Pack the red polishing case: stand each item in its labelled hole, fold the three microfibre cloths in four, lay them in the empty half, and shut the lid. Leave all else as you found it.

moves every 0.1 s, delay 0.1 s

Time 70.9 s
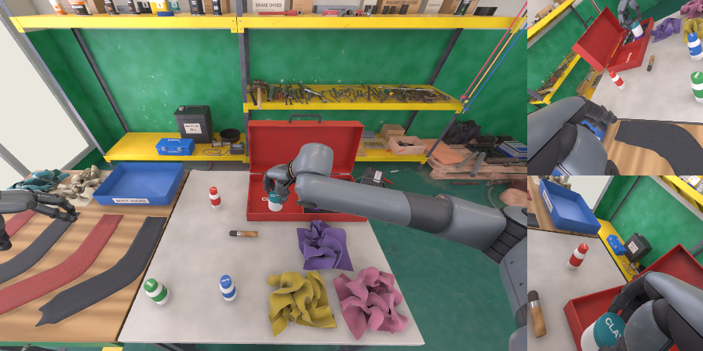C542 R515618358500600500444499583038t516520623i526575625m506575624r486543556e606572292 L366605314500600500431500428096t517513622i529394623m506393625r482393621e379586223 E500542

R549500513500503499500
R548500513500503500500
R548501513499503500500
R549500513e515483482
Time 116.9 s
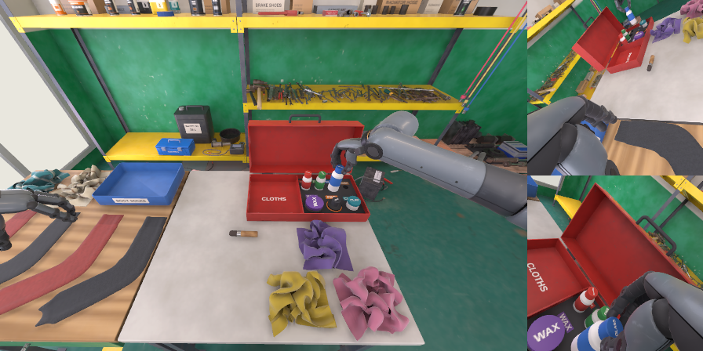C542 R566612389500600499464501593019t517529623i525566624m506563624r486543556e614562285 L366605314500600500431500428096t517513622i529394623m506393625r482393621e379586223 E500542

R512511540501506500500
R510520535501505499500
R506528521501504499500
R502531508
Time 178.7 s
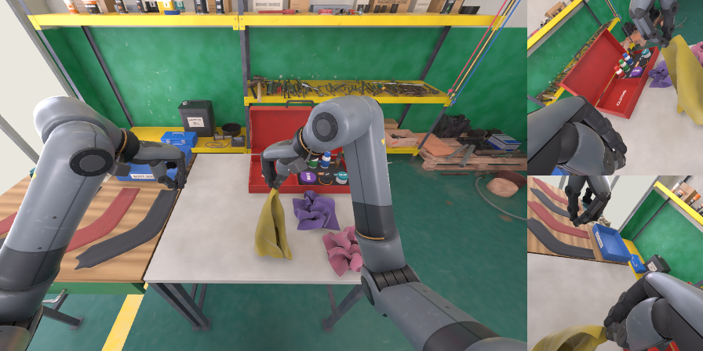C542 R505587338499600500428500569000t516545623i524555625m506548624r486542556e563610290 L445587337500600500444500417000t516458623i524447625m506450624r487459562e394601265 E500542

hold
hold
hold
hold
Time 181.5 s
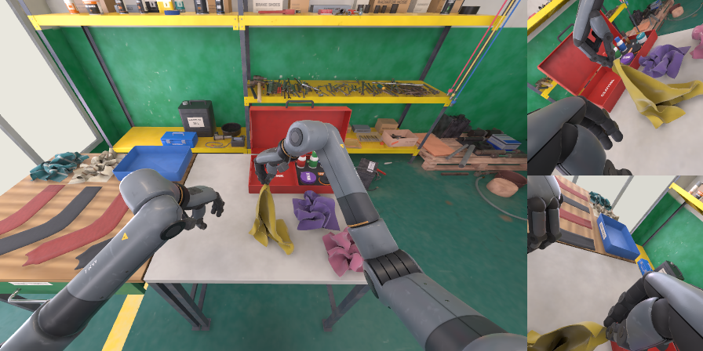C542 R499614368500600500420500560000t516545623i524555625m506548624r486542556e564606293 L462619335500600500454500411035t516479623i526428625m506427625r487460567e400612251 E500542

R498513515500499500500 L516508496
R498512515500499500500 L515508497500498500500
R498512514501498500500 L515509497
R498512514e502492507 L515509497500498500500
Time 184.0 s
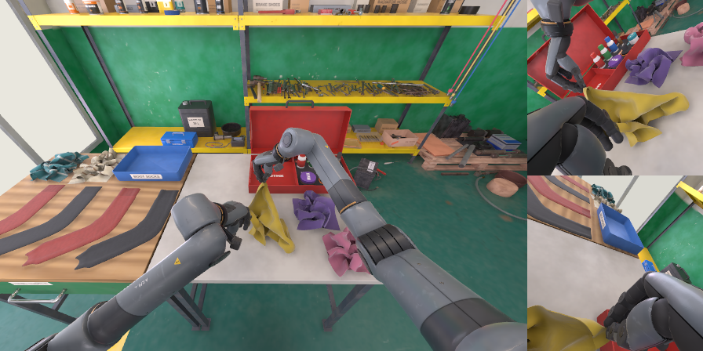C542 R496628385500600500417500555000t516546623i524555625m506548624r486542556e561597301 L482630332500600500455500411024t517472623i525432624m506432624r487460566e408617255 E500542

L505504502500507500500t500503501i500499501r500500501
L505504502500508500500i500497501
L506503502500508500500
L506503503500507500500
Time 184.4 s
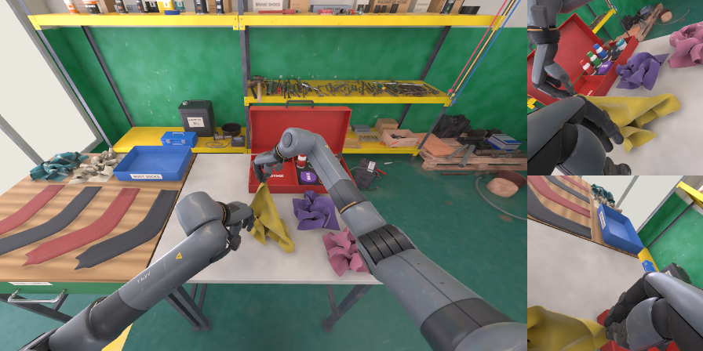C542 R496628385500600500417500555000t516546623i524555625m506548624r486542556e561597301 L484632333500600500445500416027t517475624i525431625m506431624r487460567e408616257 E500542

L505504502500507500500
L506503502500508499500
L506503502500508499500
L505503502500507500500
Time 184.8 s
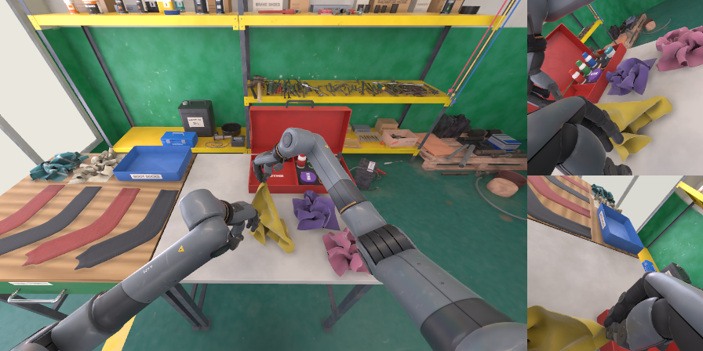C542 R496628385500600500417500555000t516546623i524555625m506548624r486542556e561597301 L487633334500600500435500424028t517475624i526431625m506431624r487460567e407615259 E500542

L506504502500507500500
L506504503500508500500
L506503503500508500500
L506503502500507500500
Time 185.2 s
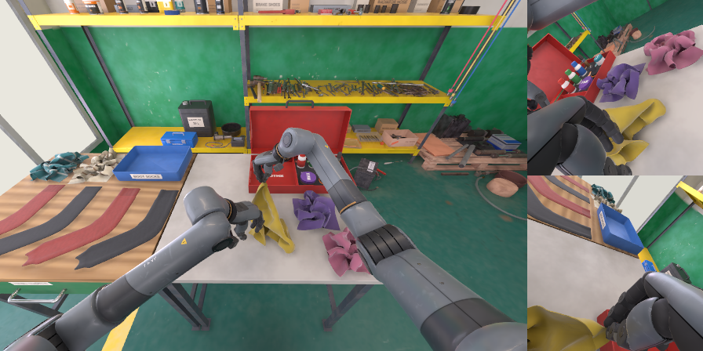C542 R496628385500600500417500555000t516546623i524555625m506548624r486542556e561597301 L489635335500600500426500432028t517475624i526431625m506431624r487460567e408614262 E500542

L506503502500507500500
L506504502500508499500
L506504502500508499500
L505503502500507500500
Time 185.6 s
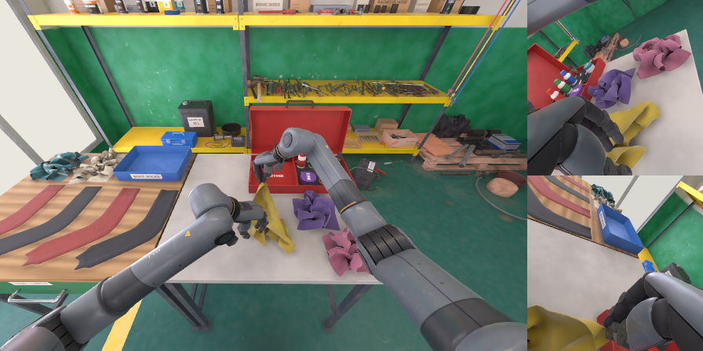C542 R496628385500600500417500555000t516546623i524555625m506548624r486542556e561597301 L492637336501600500420501440028t517475624i526431625m506431624r487460567e408613265 E500542

L505503502500507500500
L506503502500508500500
L506503503500508500500
L506503502500507500500
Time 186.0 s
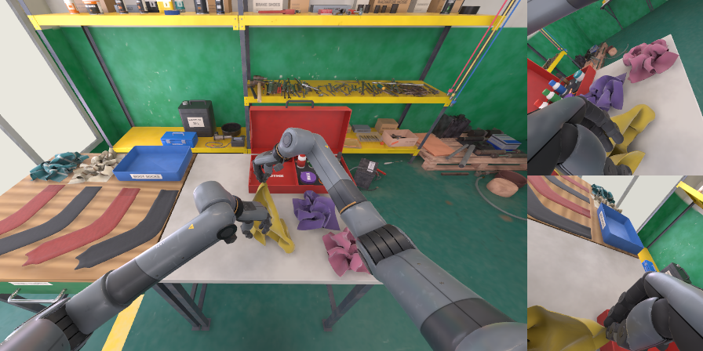C542 R496628385500600500417500555000t516546623i524555625m506548624r486542556e561597301 L494638337500600500413500450028t517475624i526431625m506431624r487460567e409611268 E500542

L506504502500507500500
L506504502500508500500
L505506502500507500500
L505509503500507499500
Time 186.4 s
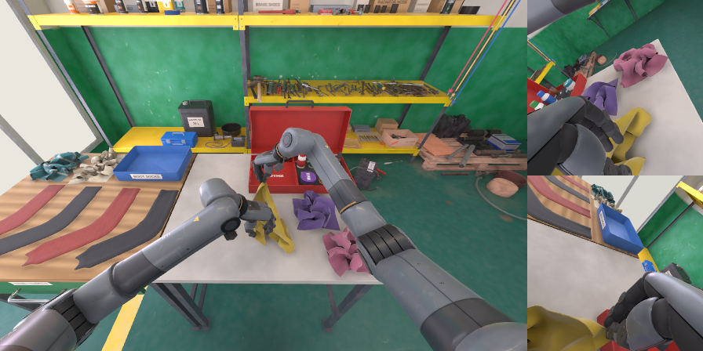C542 R496628385500600500417500555000t516546623i524555625m506548624r486542556e561597301 L497640339500600500408500461028t517475624i526431625m506431624r487460567e410610271 E500542

L504514503500505499500
L502518502500502500500
L500521500
L500522500
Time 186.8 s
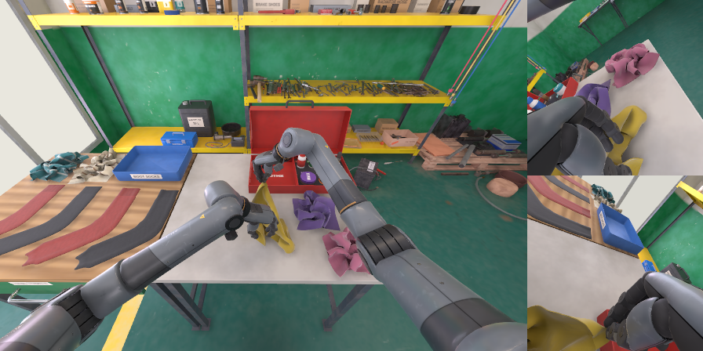C542 R496628385500600500417500555000t516546623i524555625m506548624r486542556e561597301 L498648339500600500406500466028t517475624i526431625m506431624r487460567e411611271 E500542

L500520501
L500518501
L500514501
L500509501
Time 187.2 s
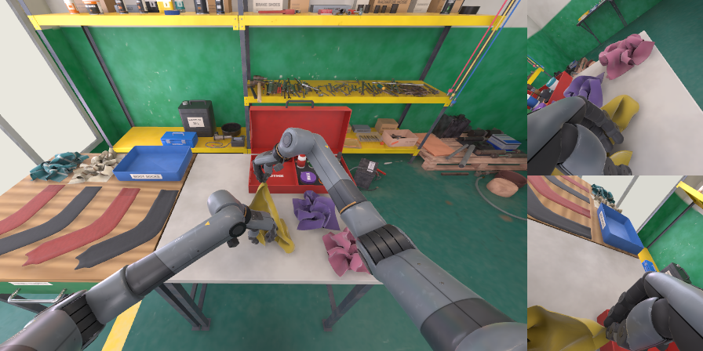C542 R496628385500600500417500555000t516546623i524555625m506548624r486542556e561597301 L498656340500600500406500466028t517475624i526431625m506431624r487460567e412613270 E500542

L500505500
hold
hold
hold
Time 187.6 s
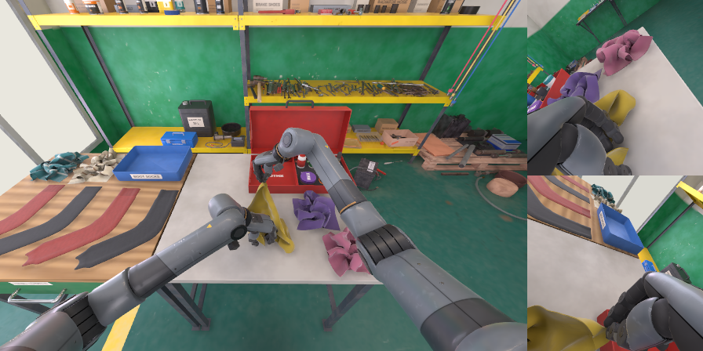C542 R496628385500600500417500555000t516546623i524555625m506548624r486542556e561597301 L498657340500600500406500466028t517475624i526431625m506431624r487460567e413613270 E500542

L499500504
L498500506
L499499504
hold
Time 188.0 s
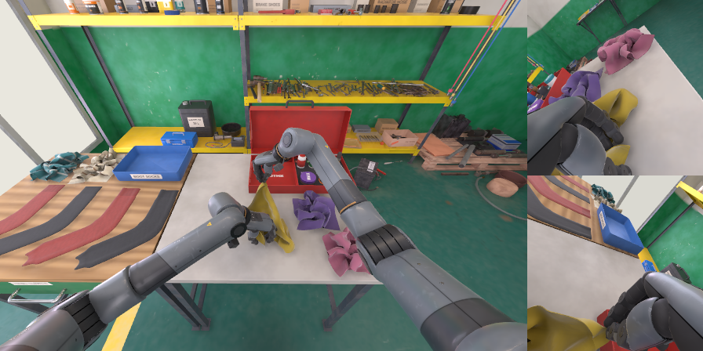C542 R496628385500600500417500555000t516546623i524555625m506548624r486542556e561597301 L498657342500600500406500466028t517475624i526431625m506431624r487460567e413613270 E500542

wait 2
Lt500494500i499505500m500504500
Li499506500m500505500
Lt500494500i499506500m500505500
Lt500495500i499506500m500505500
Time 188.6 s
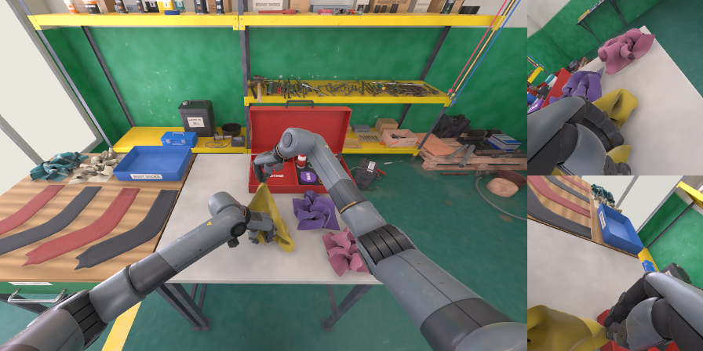C542 R496628385500600500417500555000t516546623i524555625m506548624r486542556e561597301 L498657342500600500406500466018t517470624i525436625m506435624r487460567e413613271 E500542

L500500500t500496500i499506500m500505500
Lt500496500i499507500m500505500
Lt500495500i499507499m500505500
Lt500495500i499507499m500505500
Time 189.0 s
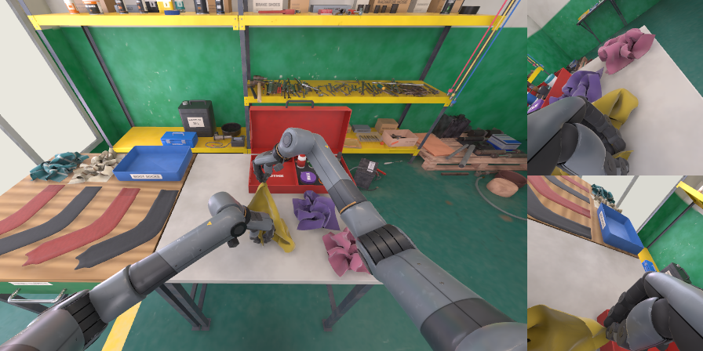C542 R496628385500600500417500555000t516546623i524555625m506548624r486542556e561597301 L498657342500600500406500466007t517465624i524443625m506441625r487460567e413613271 E500542

Lt500495500i499506500m500505500
Lt500495500i500505500m500505500
Lt500493500i500505499m500505500
Lt500491499m500506499
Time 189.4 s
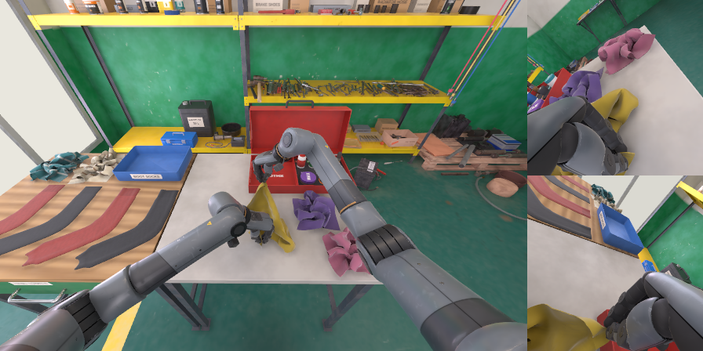C542 R496628385500600500417500555000t516546623i524555625m506548624r486542556e561597301 L498657342500600500406500466000t517463625i524448625m506446625r487460567e413613271 E500542

Lt500491498m500503499
Lt502477491i499513495m500510494r500500498
Lt505464483i498520491m500516490r500500497
Lt506458478i498523489m500519488r500500497
Lm500518489r500500497
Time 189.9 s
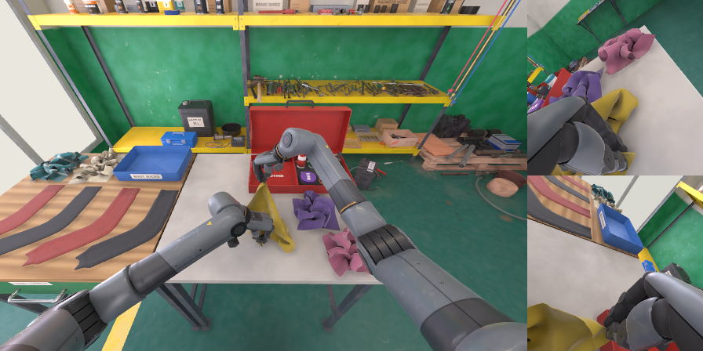C542 R496628385500600500417500555000t516546623i524555625m506548624r486542556e561597301 L498657342500600500406500466000t516461625i524448625m506449625r487460564e413613271 E500542

Lr500500497
Lr500500497
Lr500500497
hold
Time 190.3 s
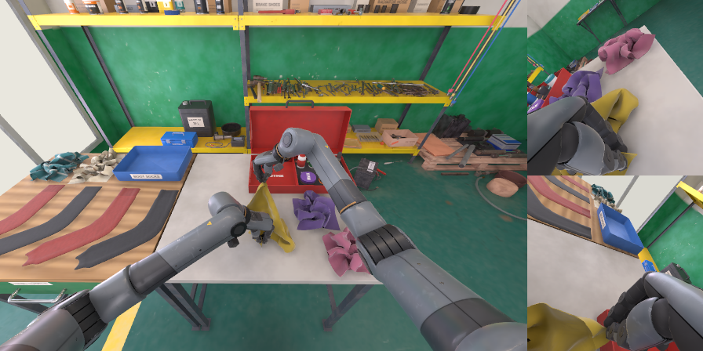C542 R496628385500600500417500555000t516546623i524555625m506548624r486542556e561597301 L498657342500600500406500466000t516461625i524448625m506449624r487460561e413613271 E500542

Lr500499497
hold
hold
L499498500r500499499
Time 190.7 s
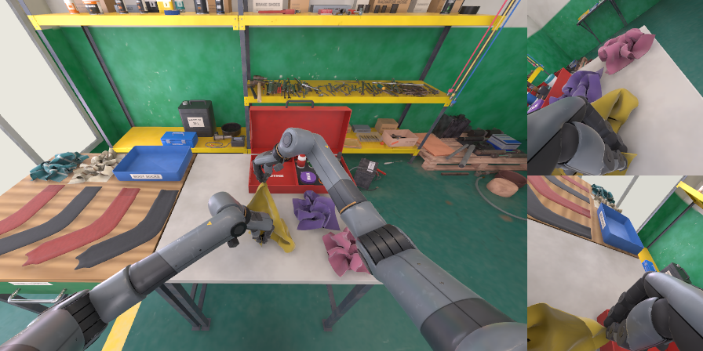C542 R496628385500600500417500555000t516546623i524555625m506548624r486542556e561597301 L498657342500600500406500466000t516461625i524448625m506449624r487459557e413613271 E500542

L498496500
L496493500500499500500r500499499
L494491500500497500500
L493488500500496500500
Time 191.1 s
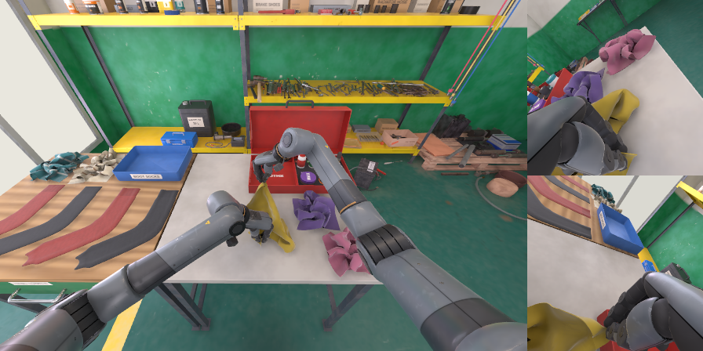C542 R496628385500600500417500555000t516546623i524555625m506548624r486542556e561597301 L496655342500600500406500465000t516461625i524448625m506449624r486458556e411612270 E500542

L492487500500497500500
L492486500499497500500
L492487500499496501500
L492488500500496501500
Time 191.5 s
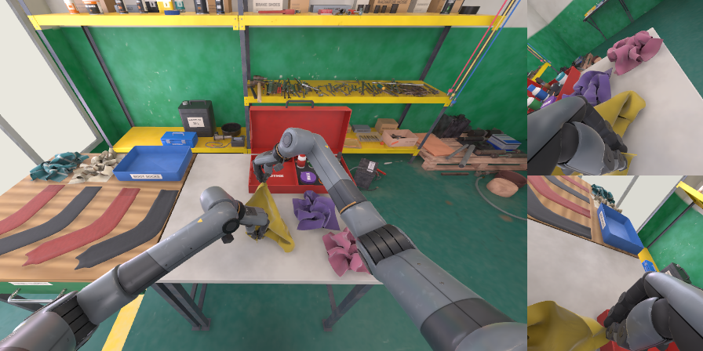C542 R496628385500600500417500555000t516546623i524555625m506548624r486542556e561597301 L493649342500600500408500460000t516461625i524448625m506449624r486457556e409611269 E500542

L493489499500497500500
L496492499
L498495500500499500500
hold
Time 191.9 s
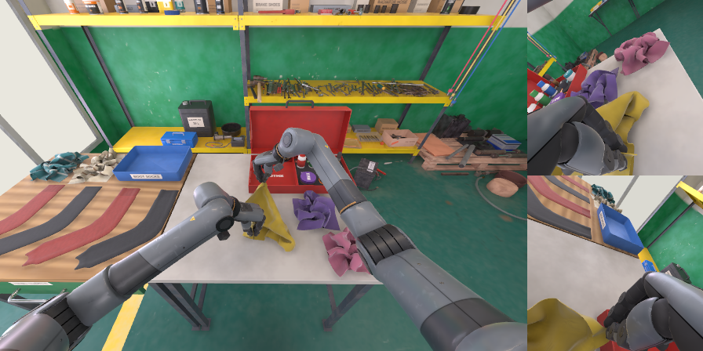C542 R496628385500600500417500555000t516546623i524555625m506548624r486542556e561597301 L490645342500600500410500456000t516461625i524448625m506449624r486457556e407610269 E500542

hold
hold
R500498499 L498498500
R501496497 L495496500500501500500
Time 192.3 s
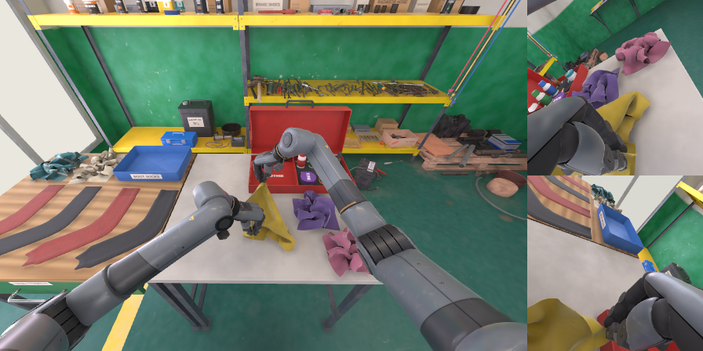C542 R496628385500600500417500555000t516546623i524555625m506548624r486542556e561597301 L490645342500600500410500456000t516461625i524448625m506449624r486457556e407610268 E500542

R501494495 L491493500
R502492493 L489490501500502500500
R502489490 L486488501500503500500
R502487490 L483486501500503500500e492494498
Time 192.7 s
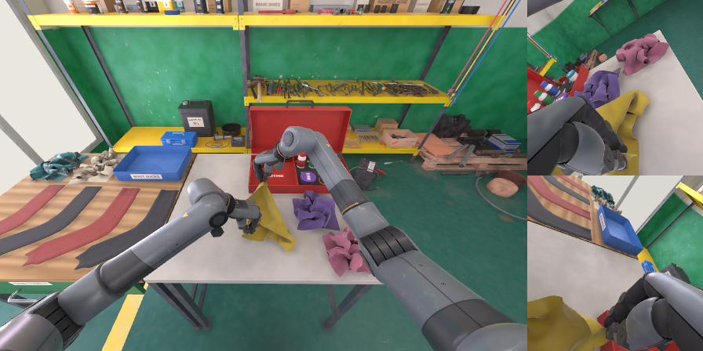C542 R497625383500600500417500555000t516546623i524555625m506548624r486542556e563598300 L486641342500600500409500458000t516461625i524448625m506449624r486457556e404608268 E500542

R502487490 L483486501500503500500
R503487489 L483485501500503500500
R503487489 L483485501
R502487490 L483485501499502501500
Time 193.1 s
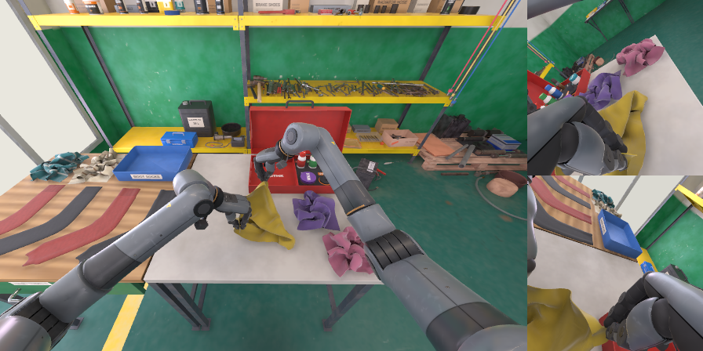C542 R498620378500600500417500555000t516546623i524555625m506548624r486542556e566599298 L478635342500600500407500462000t516461625i524448625m506449624r486457556e399605267 E500542

R502487490 L483486501499503501500
R502487489 L483485502500503500500
R502487489 L483485502500503500500
R502487489 L483485501500503500500
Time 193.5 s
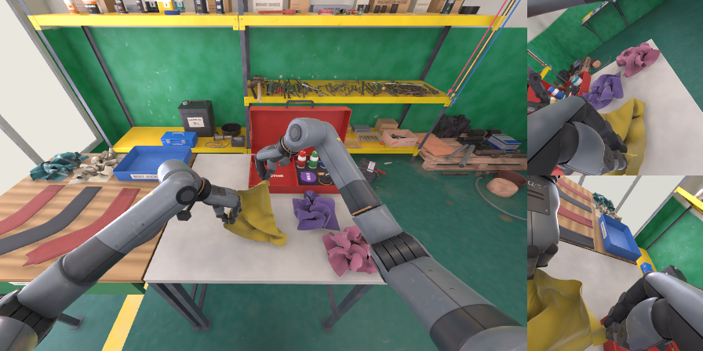C542 R499613373500600500417500555000t516546623i524555625m506548624r486542556e568600298 L469628343500600500406500467000t516461625i524448625m506449624r486457556e396601267 E500542

R502488489 L484484501500503500500
R501488489 L484485501
R501487489500500500500 L485484502499502501500
R501487488 L485483502500503500500
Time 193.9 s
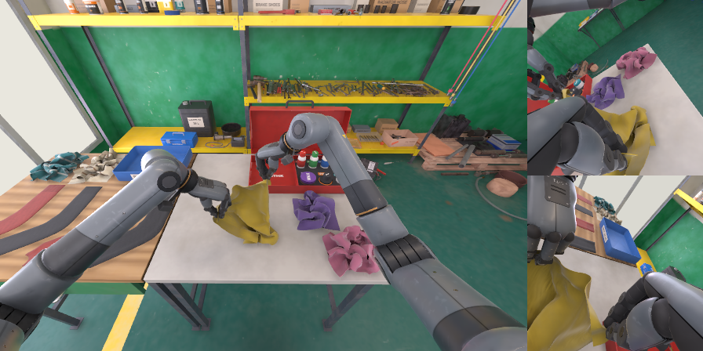C542 R500607368500600500417500555000t516546623i524555625m506548624r486542556e570600297 L462621343500600500405500470000t516461625i524448625m506449624r486457556e392597267 E500542

R501488488 L486482502500502500500
R500488489 L487482501499502500500
R500488488 L489481502499502500500
R500488488 L489480502500502500500
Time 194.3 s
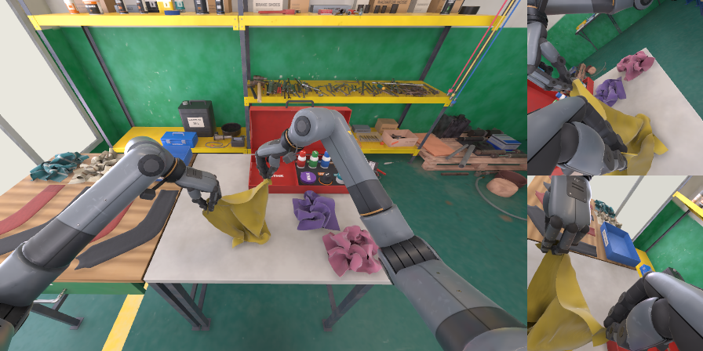C542 R501602363500600500417500555000t516546623i524555625m506548624r486542556e572600297 L456613344500600500404500473000t516461625i524448625m506449624r486457556e390593268 E500542

R500488488 L489480502m500517490
R500488488 L490480502500501501500
R500488488 L490480503500502501500
R500488489 L490480502
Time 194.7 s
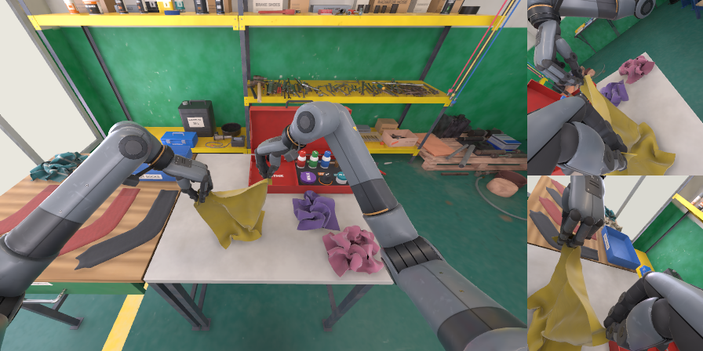C542 R501598358500600500417500555000t516546623i524555625m506548624r486542556e573599297 L452605345500600500403500475000t516461625i524448625m506450624r486457556e389589270 E500542

R500488488 L490480502499501500500
R500488488 L490480503500502500500
R500488488 L490480502500502500500
R500488488e498500501 L490480502
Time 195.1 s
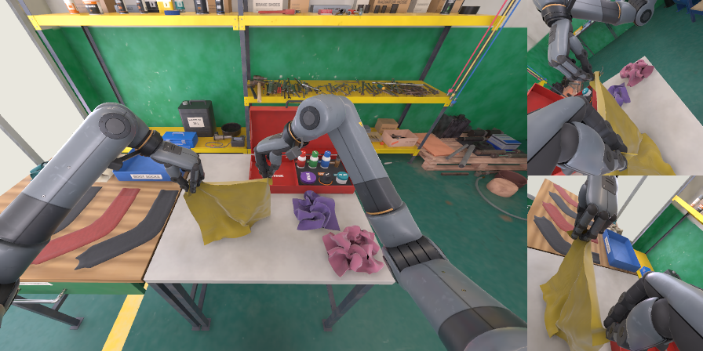C542 R501592353500600500417500555000t516546623i524555625m506548624r486542556e574599297 L448596346500600500402500478000t516461625i524448625m506450624r486457556e388585272 E500542

R500489489 L491482502500501500500
R500491491 L492484502
R500493494 L495489501500501500500
R500496496 L497493501
